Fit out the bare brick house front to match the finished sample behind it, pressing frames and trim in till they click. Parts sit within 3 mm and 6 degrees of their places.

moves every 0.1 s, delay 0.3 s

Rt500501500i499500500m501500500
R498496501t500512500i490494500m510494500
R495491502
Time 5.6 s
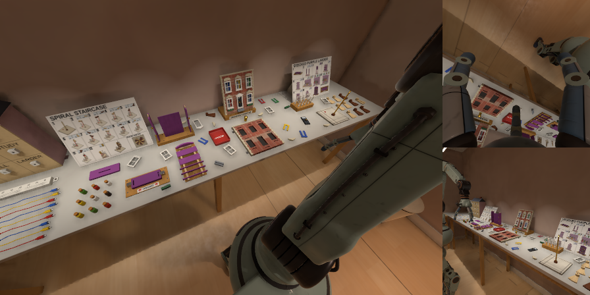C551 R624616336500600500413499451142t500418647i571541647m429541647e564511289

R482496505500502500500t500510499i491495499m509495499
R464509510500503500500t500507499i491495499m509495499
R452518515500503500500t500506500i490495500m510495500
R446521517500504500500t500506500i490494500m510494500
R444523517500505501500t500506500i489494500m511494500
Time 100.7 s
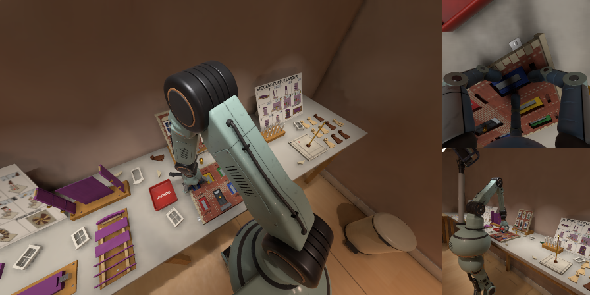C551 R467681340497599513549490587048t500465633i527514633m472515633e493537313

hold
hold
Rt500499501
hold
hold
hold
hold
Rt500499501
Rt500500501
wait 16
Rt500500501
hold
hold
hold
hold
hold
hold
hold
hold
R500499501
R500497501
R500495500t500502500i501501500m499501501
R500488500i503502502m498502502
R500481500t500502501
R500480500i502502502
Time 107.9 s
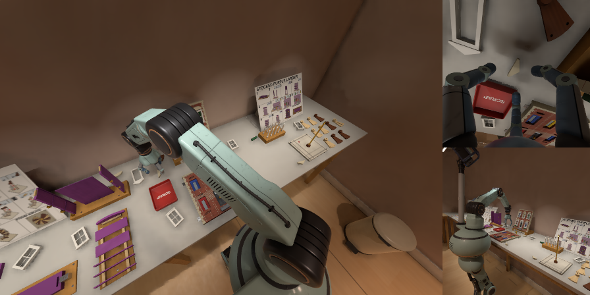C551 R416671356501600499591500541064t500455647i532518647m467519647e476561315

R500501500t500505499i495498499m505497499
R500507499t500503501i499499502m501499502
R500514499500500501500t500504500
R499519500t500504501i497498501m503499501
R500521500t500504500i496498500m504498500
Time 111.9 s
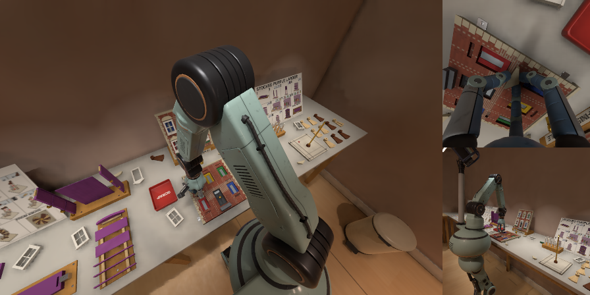C551 R474674325502600490451509587015t500481646i511507646m487508646e498531310

hold
R500502500500500498500
R501504500499500496500
R501505500
R500505500500500498500
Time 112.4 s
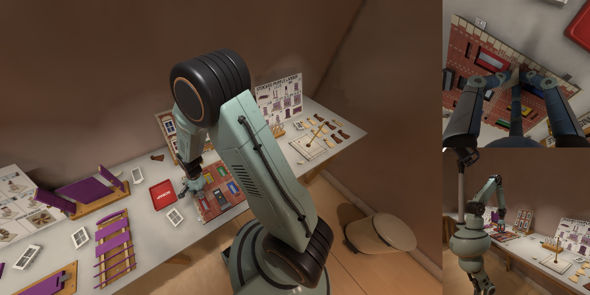C551 R474675325502599490451510587015t500481646i511506646m487508646e498532310

R500504500
R500503500
hold
hold
R500502500t500503499i497498499m503498499
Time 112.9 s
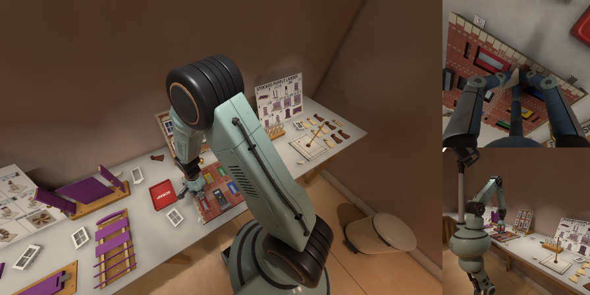C551 R474677324507599489452513587015t500481646i511506646m487508646e495534311

Rt500501500i499500500m500500501
Rt500498500i502501500m498501500
R500501500t500496500i504502500m496502500
R500499500t500490499i513508500m488507500
R500495500t500483499i521513500m480512500
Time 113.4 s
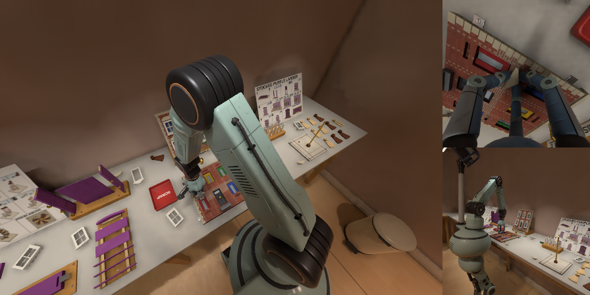C551 R474677325507599490452512587016t500480647i512506646m487507646e495534311

R502486500t500489500i517511500m484509500
R507478502500502500500t500495500i509505500m492505500
R525476508501506500500i502501500m499501500
R543479514501510500500
R554487517501513499500i499500500
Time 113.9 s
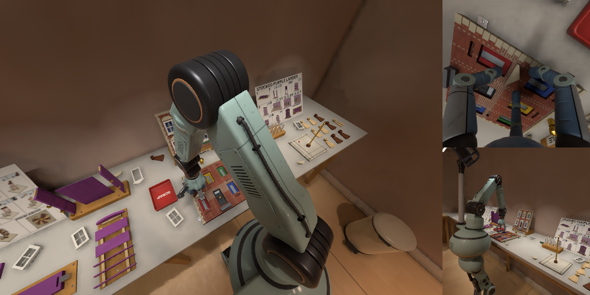C551 R475673325507599490452512587054t500464646i530517646m470517646e497532310

R559496519502515499500
R561500520503515499500
R561501520502515498500
R561502520502515498500
R562502520503515499500
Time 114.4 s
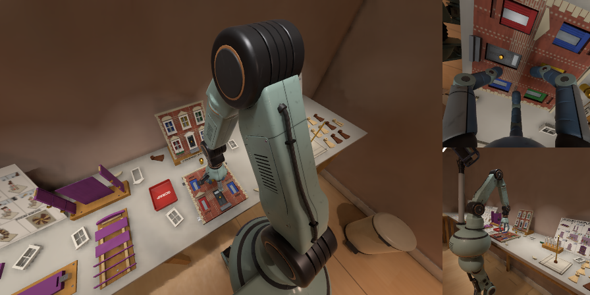C551 R501666333504600491473510596054t500465646i530518646m470518646e514523311

R561502520503515499500
R562502520502515498500
R562502520502515498500
R561501520502515499500
R562502519502515499500
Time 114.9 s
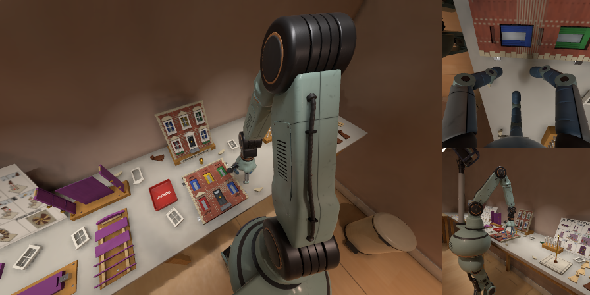C551 R534667344503600494501506600054t500465646i530518646m470518646e533522317

R562502520502515499500
R562502520502515499500
R561502520502515499500
R562502520501515499500
R562502521501515499500
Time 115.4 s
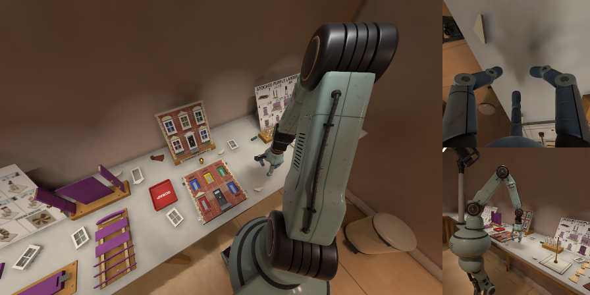C551 R568667355501600496529504596054t500465646i530518646m470518646e553525322

R561502520502515499500
R560502520502515499500
R558502519502514500500
R553502517501513500500
R537505511501509499500
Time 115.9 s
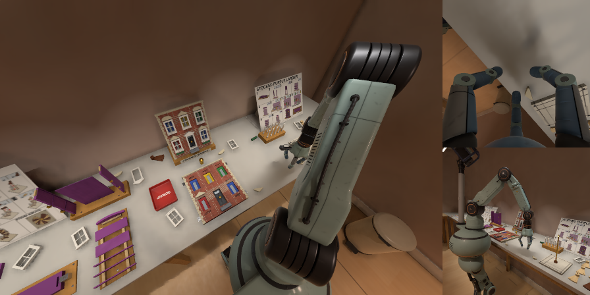C551 R601668365500600498555501584054t500465646i530518646m470518646e572533325

R520508506501505499500
R507505503
hold
hold
R500500500
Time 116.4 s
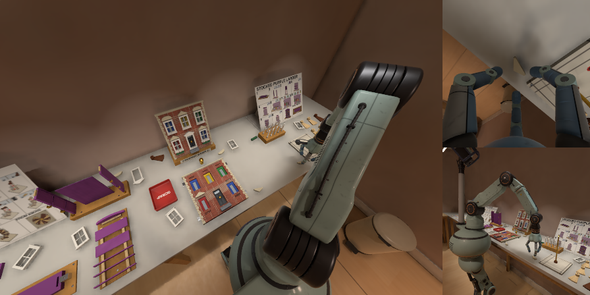C551 R622671372499600500568501573054t500465646i530518646m470518646e585542327

R500502500t500504500i497498500m503498500
R499508500
R498514500t500504500i497498500m503498500
R497519501500501500500t500504500i497498500m503498500
R498522501t500504500i497498500m503498500
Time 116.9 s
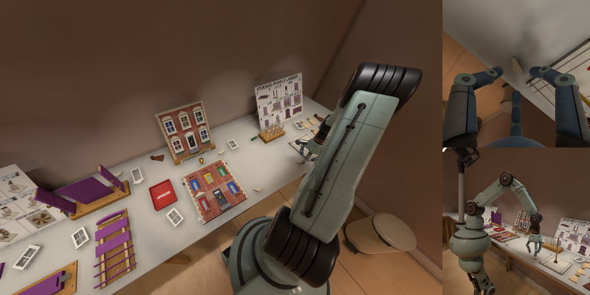C551 R622671372500600500568500573051t500467646i529517646m471517646e585543328

R499518500t500504500i497498500m503498500
R499510500t500504500i497498500m503498500
Rt500504500i497498500m503498500
R500501500t500504500i497498500m503498500
Rt500504500i497498500m503498500
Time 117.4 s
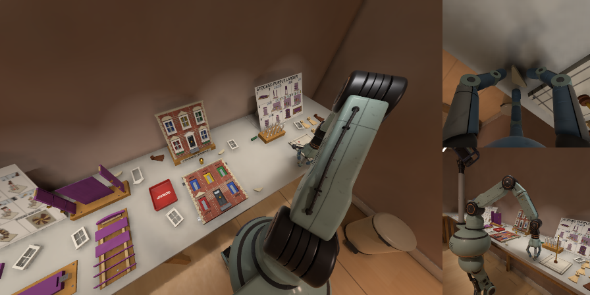C551 R621681372500600500569500573040t500473646i525514646m475514646e587549331

Rt500504500i497498500m503498500
Rt500504500i497498500m503498500
Rt500504500i501501500m499501500
Rt500504500
Rt500504500
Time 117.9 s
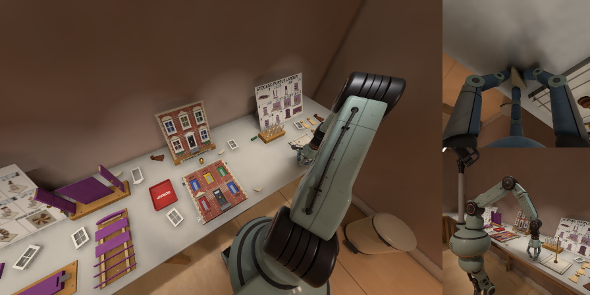C551 R621682372500600500569500573029t500479646i520511646m480511646e588549332

Rt500504500
Rt500504500
Rt500504500
Rt500504500
Rt500504500
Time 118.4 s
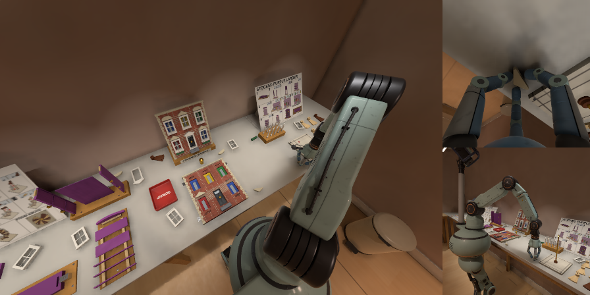C551 R621682372500600500569500573027t500485646i522513646m478512646e588549332

Rt500504500
Rt500504500
Rt500504500
Rt500500499i499500500m501500500
R500494500t500503498i495497498m505497498
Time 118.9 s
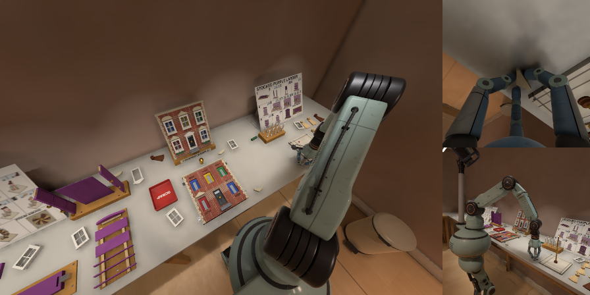C551 R621682372500600500569500573023t500491646i522513646m478512646e588549332

R499486499500499500500t500502500i497498500m503498500
R490477497500491500500i497498501m503498501
R477472495500480500500t500497501i502501501m502499501
R465478492500469500500m503498500
R457490490499462500500m504498500
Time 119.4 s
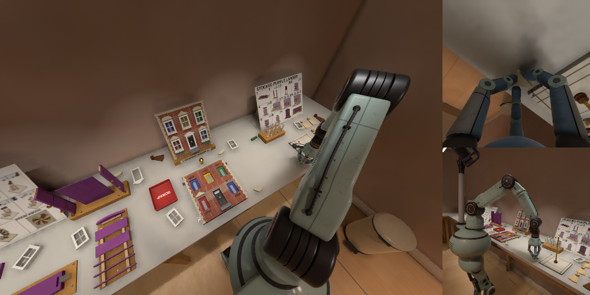C551 R620677372500600500567500574018t500494646i520512646m481511646e587547331

R454498489499460500500m504498500
R454500489500459500500m504498500
R453500489500459500500m504497500
R453500489499459500500m504497500
R453500489499458500500m504498500
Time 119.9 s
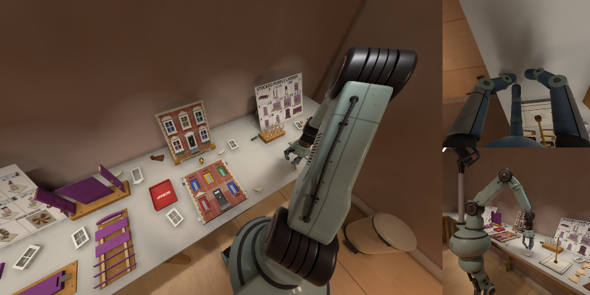C551 R599670367501600500508500600018t500492646i522513647m486508647e574535327

R453500489499458501500m504498500
R453500489499459501500m504498500
R453501489500459501500m504497500
R454500489500459501500m505497500
R454500488499459500500t500502499i496498499m503498498
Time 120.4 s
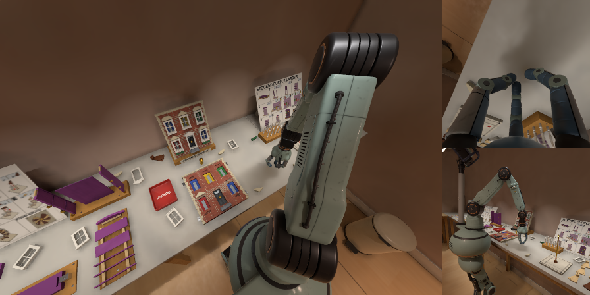C551 R573670361501600500434501575014t500491646i522513647m491505647e560529325

R454500489499459500500t500502500i498498500m503498499
R453500489500459501500t500505500i496497500
R454500489500460501500i496498500
R453500489499459501500i496498500
R453500489499459501500i495498500
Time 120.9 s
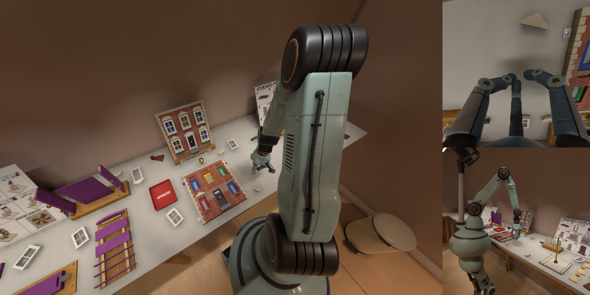C551 R547670355501600500400501506009t500492647i520511646m494504647e545526324

R453500489500459501500i496498500
R455501489500460501500i496497500
R459504490500464501500i496497500
R472509494500476501500i496497500
R488513498500490501500i495497500
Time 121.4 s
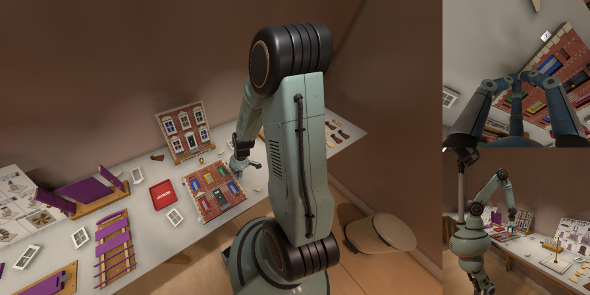C551 R521670348501600500425500433004t500494648i514508647m494505648e529525321

R498511499i495497500
Ri495497500
Ri496498499
R500500500t500506497i494497496m507495496
Ri495497496
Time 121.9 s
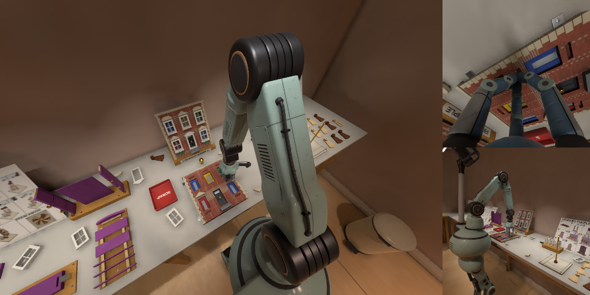C551 R511675346500600500449500414000t500494648i509505647m494505648e521529322

hold
R503494501500502500500t500500499i500500499m501498498
R507488502500506500500t500485500i511507500m488506500
R520489505500518500500t500474500i520512500m477512500
R536493508499531500500t500476499i520512500m477513499
R545496511499539500500t500484499i514508500m484508499
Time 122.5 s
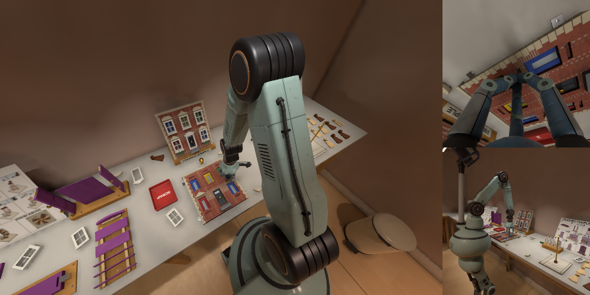C551 R512674346500600500448500415000t500494647i508504647m494505648e522528321

R548498512500542499500
R550498511500543499500
R549498511500542499500
R549498512500543499500
R549498512500542499500
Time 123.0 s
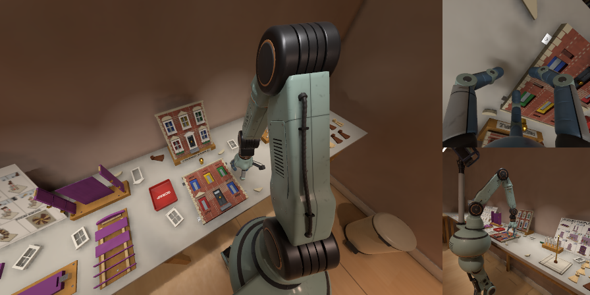C551 R531670351499600499409499458051t500466647i529517647m471517646e534526322

R549498511500542499500
R548498511500542499500
R548498511500542499500
R549498512500543499500
R549498512500543499500
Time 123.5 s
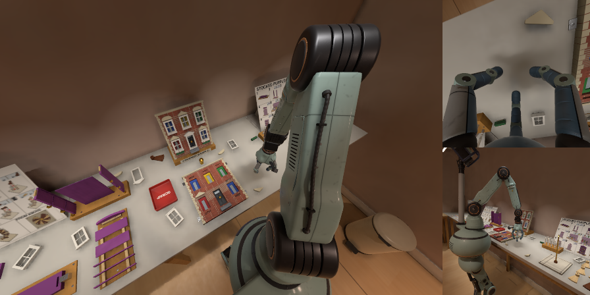C551 R558669357499600499407499538053t500465647i530517647m470517646e550526324

R549498511500542499500
R548497511500542499500
R548497512501542499500
R549498512501543499500
R548498511500542500500
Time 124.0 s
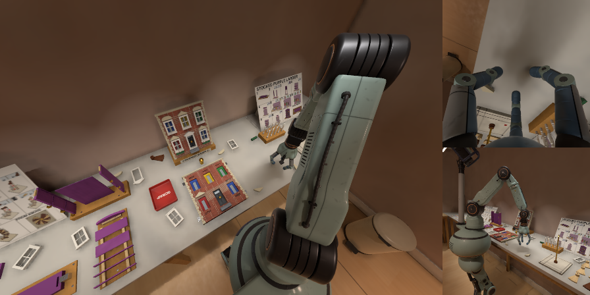C551 R585668363499600499464500593053t500465647i530517647m470517646e565530324

R547498511500541500500
R545498511500539499500
R533502508500529499500
R520506504501518499500
R508505502501508499500
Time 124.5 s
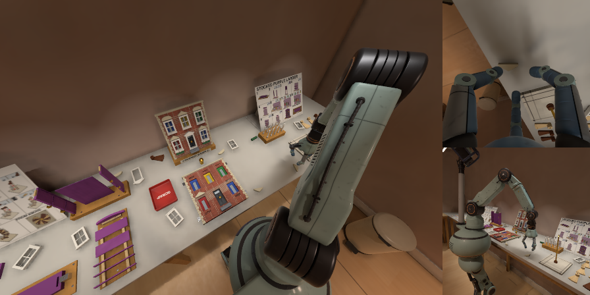C551 R611666370499600500543501590053t500465647i530517647m470517646e579536325

R502501501
R500500500500500500500
hold
hold
R499495500500501500500
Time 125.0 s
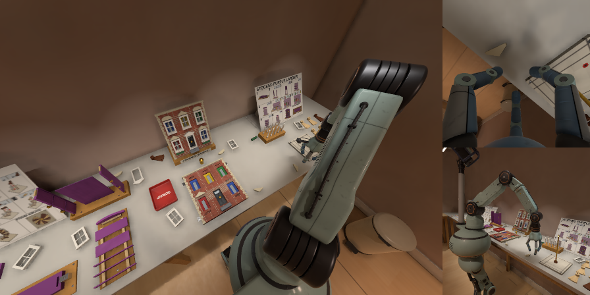C551 R622668372500600500569500573053t500465647i530517647m470517646e585541326

R497489499500504500500
R490493494500515500500
R481502488500528500500
R477508485500535500500
R477509485500536500500
R482510488500528500500
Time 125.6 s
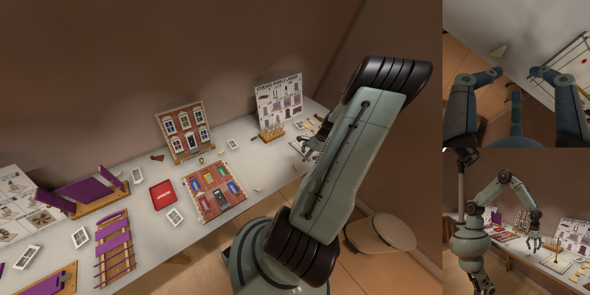C551 R620665371500600500576500565053t500465647i530517647m470517646e583538325

R490510493500516500500
R496507497500507501500
R499503500
R500501500
hold
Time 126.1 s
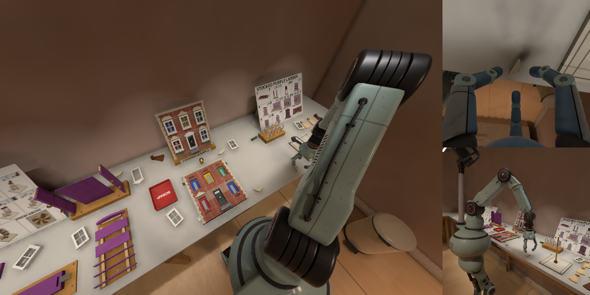C551 R610670364501600500598499517053t500465647i530517647m470517646e579536325

Rt500503500i497498500m503499500
R501506500t500505500i496497500m504498500
R502513501i496497500m504498500
R502518501t500505500i496498500m504498500
R502520501500499499500t500505500i495498500m504498500
R501517500t500505500i495498500m504498500
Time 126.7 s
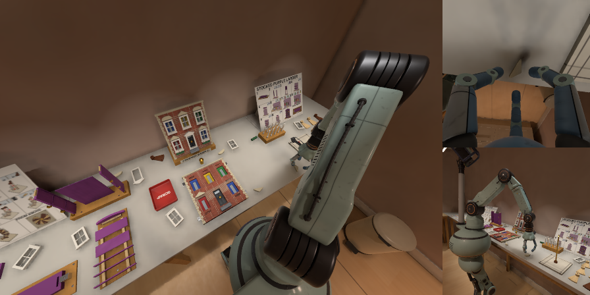C551 R609672364500600500599500516049t500468647i528516647m472516646e580537326

R500511500t500505500i496497500m504498500
R500506500t500505500i496497500m504498500
Rt500505500i496497500m504498500
Rt500505500i495498500m504498500
Rt500505500i495498500m504498500
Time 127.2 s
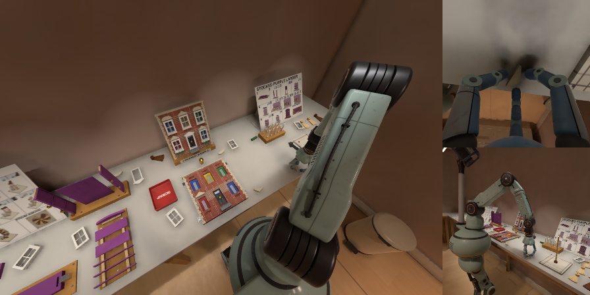C551 R610681364500600500599500516035t500475646i521513647m477513646e582543330

Rt500505500i495498500m504498500
Rt500505500i495497500m504498500
Rt500505500i495497500m504497500
Rt500501499i498498498m501499499
Rt500504497i494496496m505496497
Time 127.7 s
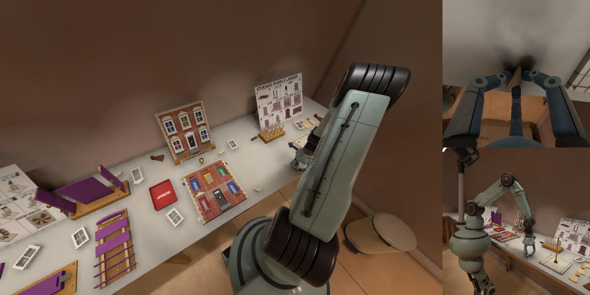C551 R610681364501600500599500516021t500483647i515509647m483510646e583543330

Rt500506497i493495495m507496496
hold
R500493500i494495497
R499485500m504496498
R487477497500493500500t500506497
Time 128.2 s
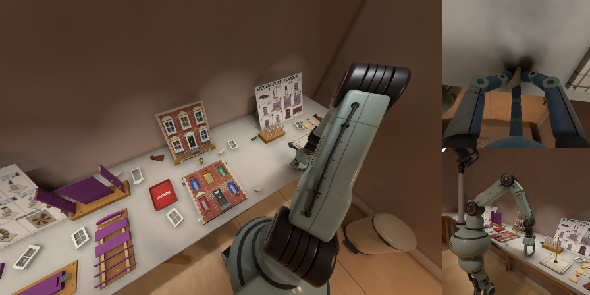C551 R610681364501600500599500516017t500484646i513508646m485509646e583543330

R471473494500485500500
R456479491500477500500
R446490489500470501500
R441498488500467501500
R440500488499468501500i495494497m503496498
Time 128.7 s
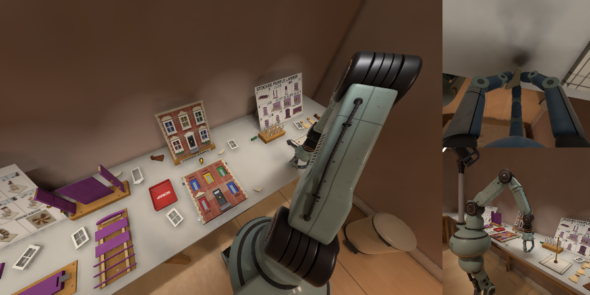C551 R604672363501600500596499527016t500484647i513508646m486509646e576535326

R439500487500467500500
R440500487500467500500
R439500487500467501500
R439500488500467501500
R440501488500467501500
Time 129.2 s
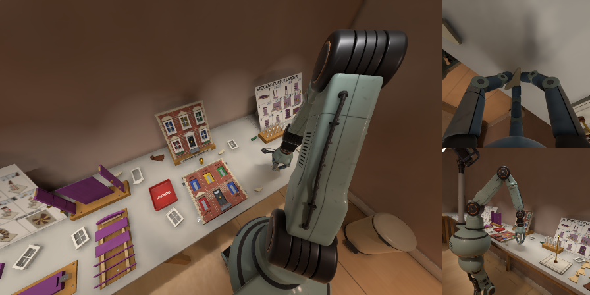C551 R572670356501600501564499577016t500484647i513508646m486508645e558527323

R439501488500467501500t500507497i496494498m503497499
R439500488500467501500
R439500488500468501500
R442501488500470501500
R448503490500472501500
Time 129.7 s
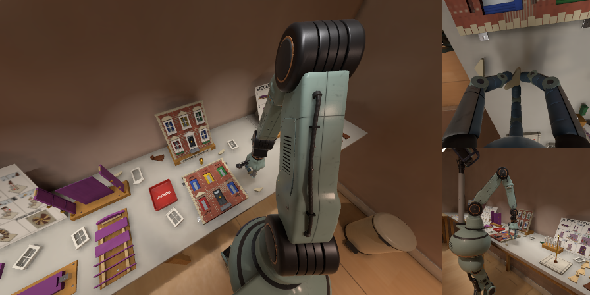C551 R539670349500600501506499600016t500484647i513508646m485509646e539525321

R466509494500481501500
R486514498
R496511501500499501500
hold
Rm502495498
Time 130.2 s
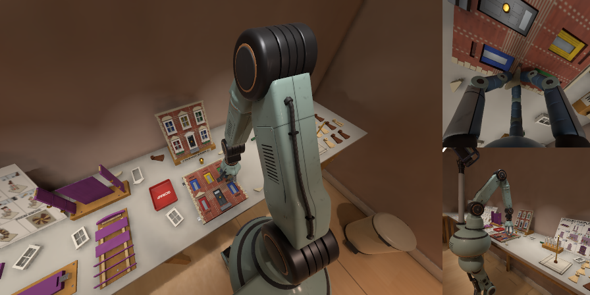C551 R512672344499600501455498589016t500484647i513508647m485509646e522526319

R500500500
hold
R500501500498499500500
R499503501497497499500
R499504501497496499500
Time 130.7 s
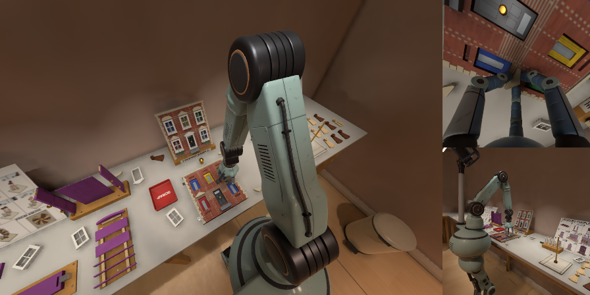C551 R511675344499600502454498589016t500484647i513508647m485508646e520528321

R499505501497497499500
R500505500
R500504500499499500500
R500503500
R500503500
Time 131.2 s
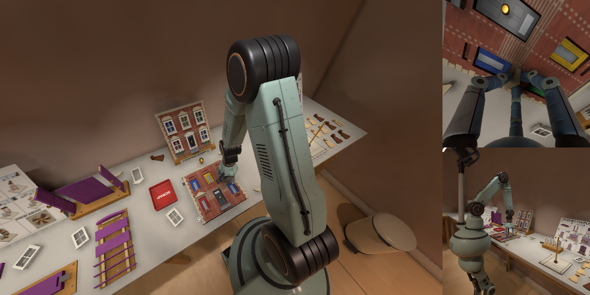C551 R510676344500600497450503587016t500484647i513508647m485508646e520530323

R500503500
hold
hold
R500500500
R500497500
